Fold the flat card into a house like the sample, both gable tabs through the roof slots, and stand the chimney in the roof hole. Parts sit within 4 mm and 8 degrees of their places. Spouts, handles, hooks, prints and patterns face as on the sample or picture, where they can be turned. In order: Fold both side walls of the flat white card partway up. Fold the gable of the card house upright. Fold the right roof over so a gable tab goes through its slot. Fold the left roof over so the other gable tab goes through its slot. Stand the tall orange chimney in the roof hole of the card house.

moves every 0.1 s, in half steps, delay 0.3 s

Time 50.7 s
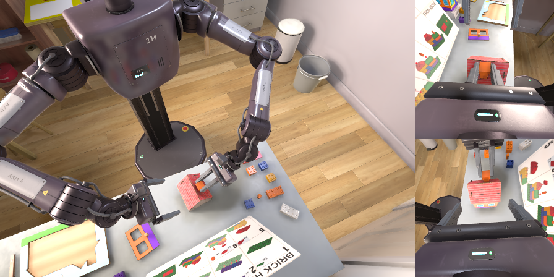C560 R467676295562571535549500413110e357612306 L490684306426554460452500588025e550624408

L500500502
hold
L500500502500500500525
hold
hold
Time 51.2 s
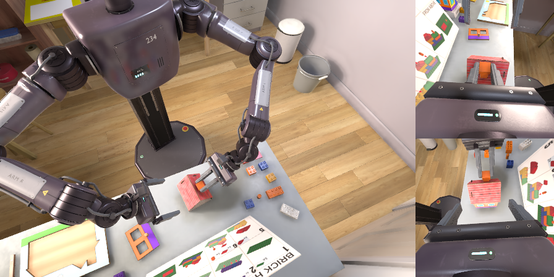C560 R467676295562571534548500413110e357612306 L490684306426554460452500588025e550624408

hold
hold
hold
hold
hold
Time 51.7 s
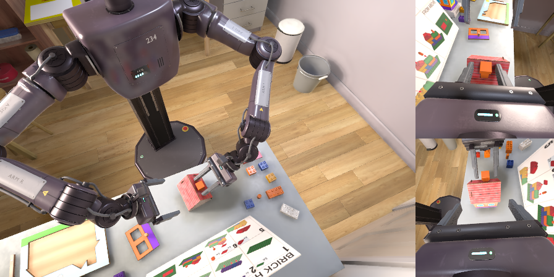C560 R467676295562571535549500413110e357612306 L490685306426554460452500588050e549624408

L505494507500500500540
L513488509500500500540
L523480514500500500540
L532474521500500500540
L544468526500500500540e516474524
L547462529500502500540e516470526
L546464527500500500539e514476523
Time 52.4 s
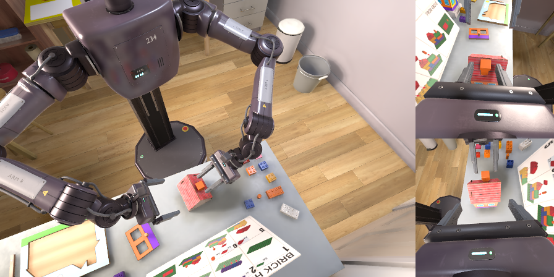C560 R467676295562571535549500413110e357612306 L494682308426555460452500588050e551623410

L536472524500500500500
L525480516
L515488511
L507494507
hold
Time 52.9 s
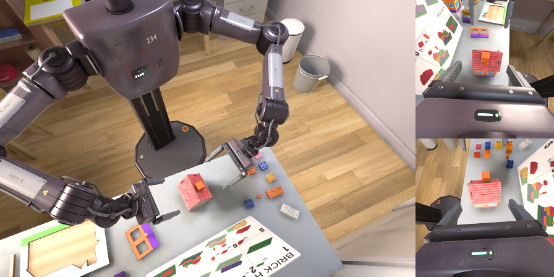C560 R467676295562571534549500413110e357612306 L505673314427555460452500588110e555617418

hold
hold
hold
hold
hold
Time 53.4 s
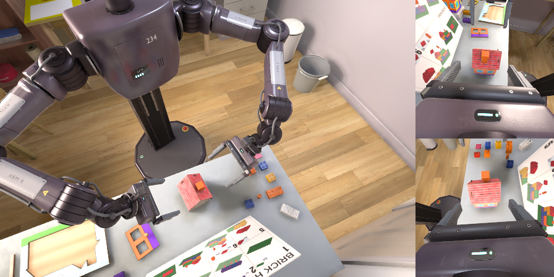C560 R467676295562571535549500413110e357612306 L507672315426555460452500588110e556616419

hold
hold
hold
hold
hold
